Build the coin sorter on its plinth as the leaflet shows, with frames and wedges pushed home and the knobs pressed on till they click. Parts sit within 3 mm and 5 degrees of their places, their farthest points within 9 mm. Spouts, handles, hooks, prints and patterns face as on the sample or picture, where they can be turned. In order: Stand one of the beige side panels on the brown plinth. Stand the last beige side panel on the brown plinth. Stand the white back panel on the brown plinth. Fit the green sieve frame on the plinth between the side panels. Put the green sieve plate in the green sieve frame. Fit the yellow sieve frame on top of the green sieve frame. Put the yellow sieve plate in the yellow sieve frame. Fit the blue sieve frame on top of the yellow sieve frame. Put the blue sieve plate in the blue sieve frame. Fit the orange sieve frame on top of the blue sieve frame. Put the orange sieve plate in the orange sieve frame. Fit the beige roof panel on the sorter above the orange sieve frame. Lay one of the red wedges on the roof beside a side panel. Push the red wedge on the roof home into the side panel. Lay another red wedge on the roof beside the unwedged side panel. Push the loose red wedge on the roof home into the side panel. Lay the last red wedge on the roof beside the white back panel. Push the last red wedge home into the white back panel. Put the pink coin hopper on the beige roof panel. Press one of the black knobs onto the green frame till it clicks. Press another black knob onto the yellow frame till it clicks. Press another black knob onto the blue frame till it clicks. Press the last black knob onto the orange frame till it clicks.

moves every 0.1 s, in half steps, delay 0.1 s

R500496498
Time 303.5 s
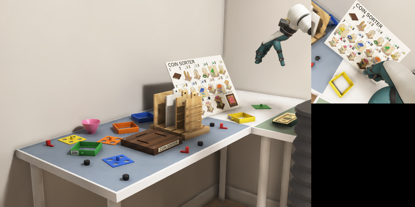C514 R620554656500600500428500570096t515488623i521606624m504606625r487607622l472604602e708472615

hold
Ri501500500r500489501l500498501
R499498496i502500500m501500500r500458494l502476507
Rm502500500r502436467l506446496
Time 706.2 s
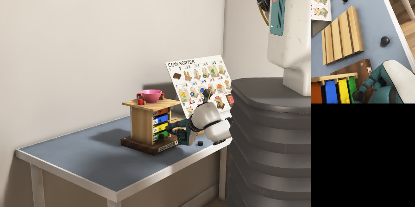C514 R512608586416521551549570552008t515530624i515562626m507545566r490541559l478540554e611558540

R500498498
hold
hold
hold
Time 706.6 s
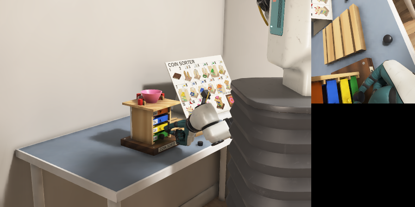C514 R511608587416521551549570552008t515530624i515562626m507545566r490541559l478540554e611558540

Rt502507499i501494499
R495498497
hold
R495498497
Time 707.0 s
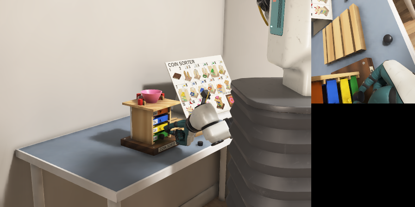C514 R511608587416521551549570552008t516530625i516562626m507545566r490541559l478540554e610558540

hold
hold
hold
R491496504500498500500
R483496508500496500500
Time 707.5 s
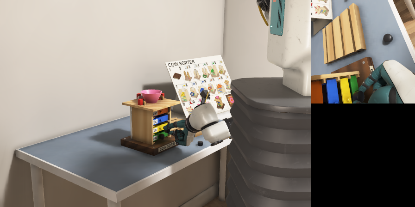C514 R510608587416521551549570552008t517530625i516562626m507545566r490541559l478540554e610558540

R480496511502494500500
R482498510
R487498507
R491498504
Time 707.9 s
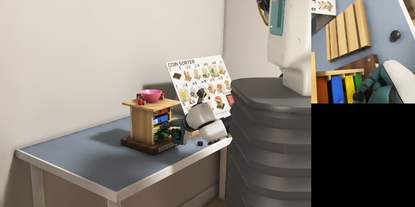C514 R507608589415520548547570554008t517530625i516562626m507545566r490541559l478540554e608558542

R494498501
Rt500507498i501493498
hold
hold
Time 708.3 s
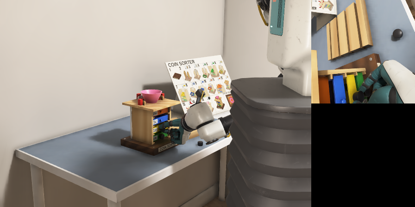C514 R506608590415520548547570554008t517530625i516562626m507545566r490541559l478540554e607558542

R496496501t500512496i502487496m500499501
R493496504t501520493i503480493m500499500r500501499l500501499
R491496504500500498500t502524491i504476490m500500499r499501498l500501498
R491498504m500501498
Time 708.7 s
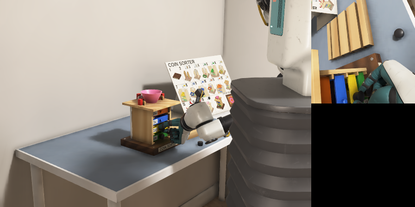C514 R505608590415520548547570554006t516532624i516562626m507544566r490542559l478541554e607558543

R491498504498498499500m500501498r500501498l500501498
R491496506i501476490m500501498r500501498
R495496503500500498500
R498496499
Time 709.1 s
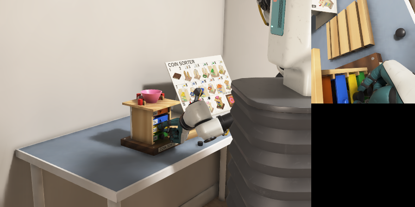C514 R505608591415522548548570553007t516531624i517561626m507545564r490543556l478542551e606558544

R502498493
R506498492
hold
hold
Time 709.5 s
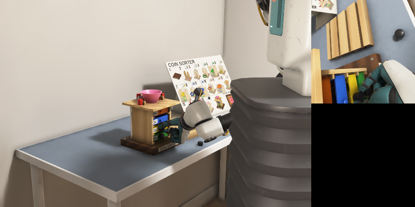C514 R506608590415523548548570553007t516531624i516561626m507545563r490543556l478542551e606558543

hold
hold
R496498501
R495498505t503518494i502483494
Rt501506498i501494498
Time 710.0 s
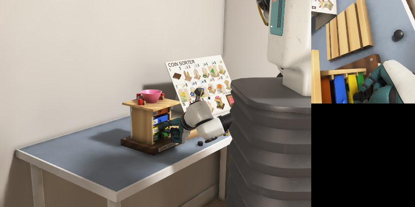C514 R506608591415522548548570553007t516531624i516561626m507545563r490543556l478542551e606558544

Rt500499500i500501500
Rt500497500i500503500
R498496499t500496500i500505500
Rt500496500i499506500m500499505r500498503l501498503
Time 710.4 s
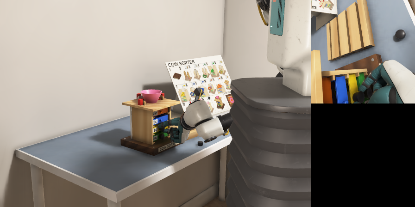C514 R506608591415522548548570553011t516528624i516563626m507545563r490543556l478542551e606558544

Rt500498500i499504500m500500506r500499503l500499503
Rm500500506r500498506l501498505
R499498496m500501504l500499503
R506496490t500501500i500499500l500500502
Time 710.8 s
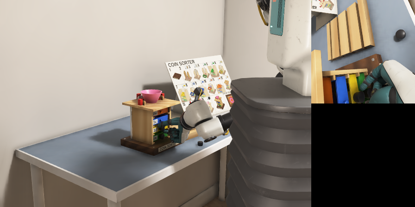C514 R505608591415522548548570553016t515526624i515568626m507545569r490541561l478540555e606558544

R517496484m499500502r500500502l500500502
R527494475r500500502
R532492470m500500501r500500502
R528494473m500500501r500500502l501500501
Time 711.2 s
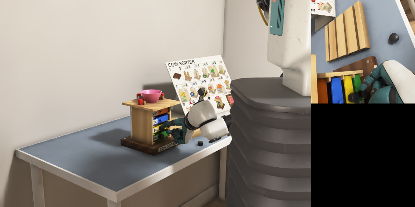C514 R510607588415523548549570553015t516526624i516567626m506545572r490541564l478540558e609557543

R520496479l501500501
R509496487m500499501
Rm500499501r500499501l500499501
hold
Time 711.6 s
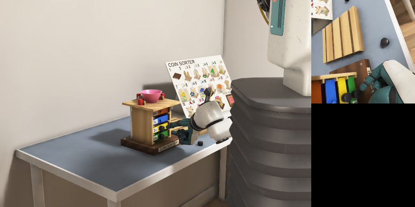C514 R514607584415523548548570553015t516526624i516567626m506545573r490541565l479540559e614556540

Rm500499501
hold
R500496500498502500500t499497500i499502500m500500501
R502496501497506505500
R505494505495512512500
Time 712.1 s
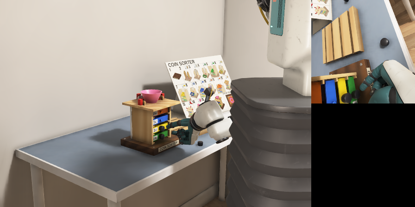C514 R514606585416522549548570552016t515525624i515568626m506544574r490540566l478539559e614556540

R508494508490518517500t500499500
R511490512487522522500
R513490513485524524500
R513490513485526524500
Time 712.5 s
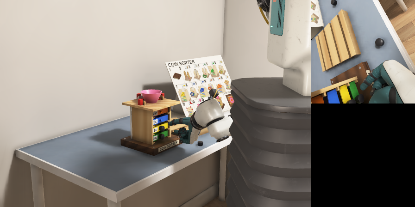C514 R517605588421515560544582538018t515524624i515569626m506544574r490540566l478539559e615555542

R513490513485526524500
R513490513485526524500
R513488513484526527500
R512490514484526527500
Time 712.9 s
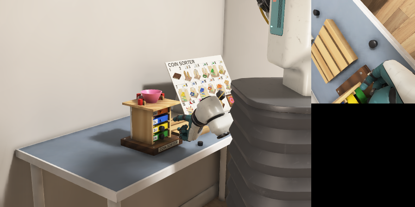C514 R520603591430510571535591523018t515524624i515569626m506544574r490540566l478539559e615553545

R513490513485528524500
R515492511485528524500
R514494509488528526500
R514496509488528526500
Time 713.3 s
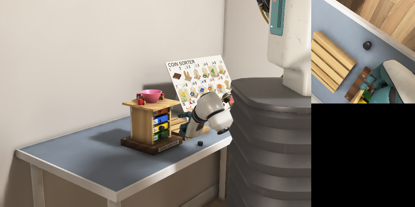C514 R523602594443506582521597507018t515524624i515569626m506544574r490540566l478539559e616551549

R514496507488528526500
R514496507485526524500
R514496507485526524500
R513496509487528524500
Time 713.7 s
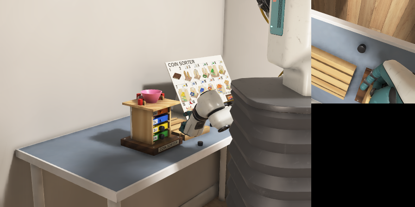C514 R527601596459506591504600495018t515524624i515569626m506544574r490540566l478539559e616549551

R514496509488528526500
R514496507488528526500
R514498505488528526500
R511498504488528526500
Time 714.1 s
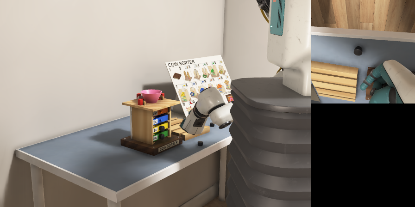C514 R531601599477509597484598487018t515524624i515569626m506544574r490540566l478539559e616546555

R511498502489528523500
R513500501489530523500
R511500502490530525500
R511500502490528525500
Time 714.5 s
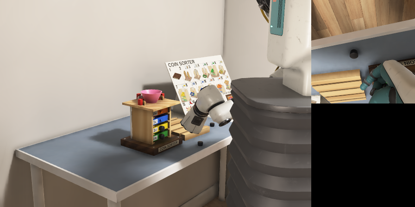C514 R535602600495514599464592485018t515524624i515569626m506544574r490540566l478539559e616544557

R513500501488528526500
R513500501487530524500
R511500502489530523500
R508500500490530525500
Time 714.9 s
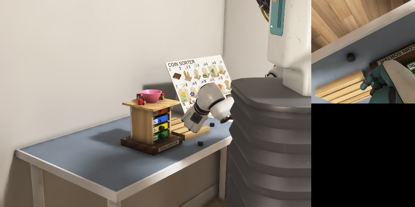C514 R538603600512523597446583487018t515524624i515569626m506544574r490540566l478539559e615541561

R508500498492530525500
R505500497491530523500
R505502497491530523500
R505502497492528525500
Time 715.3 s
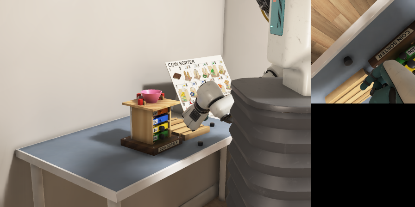C514 R541604600529534589429570496018t515524624i515569626m506544574r490540566l478539559e615538564

R508502498492530525500
R508502498491530523500
R505502497491530523500
R505502497492530525500
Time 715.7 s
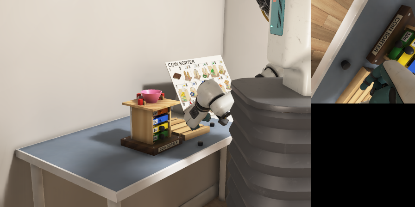C514 R543605600539544581419559506018t515524624i515569626m506544574r490540566l478539559e614536566

R503500497492532525500
R503502495492532525500
R501502496493530524500
R501502496493530522500
